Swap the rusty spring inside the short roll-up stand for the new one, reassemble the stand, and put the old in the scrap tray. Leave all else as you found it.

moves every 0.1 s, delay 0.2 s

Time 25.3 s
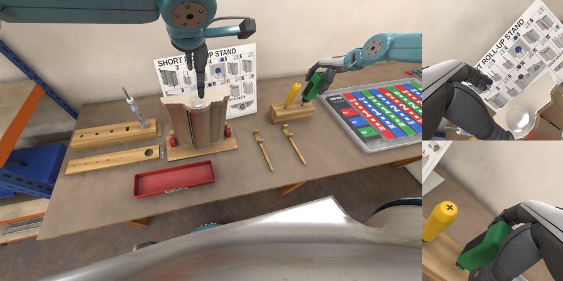C557 R606601382500600502481498598068t515505625i524588625m506588625e618524292 L492561337500600500520500402096t515512623i521394624m504394625e429508286

R500504500
hold
hold
Rt500502500i500498500m500497500
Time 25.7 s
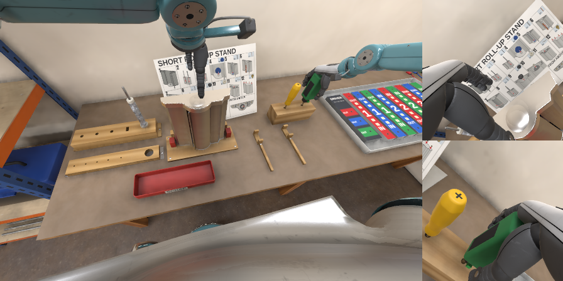C557 R606606382500600502481498598068t515505625i524588625m506588625e618527294 L492561337500600500520500402096t515512623i521394624m504394625e429508286

Rt500504500i500495500m500495500
Rt500504500m500495500
Rt500504500i500495500m500495500
Rt500504500i500495500m500495500
Rt500504500i500495500m500495500
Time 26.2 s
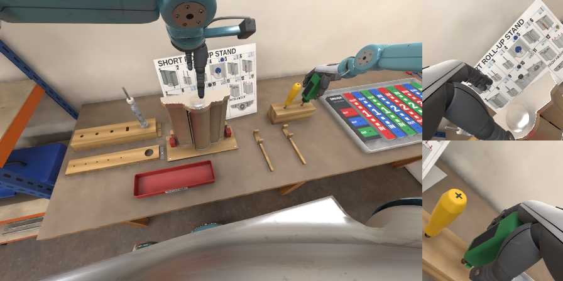C557 R606606382500600502481498598060t515509625i524584625m506583625e618527294 L492561337500600500520500402096t515512623i521394624m504394625e429508286

Rt500504500i500495500m500495500
Rt500504500i500495500m500495500
Rt500504500i500495500m500495500
Rt500504500i500495500m500495500
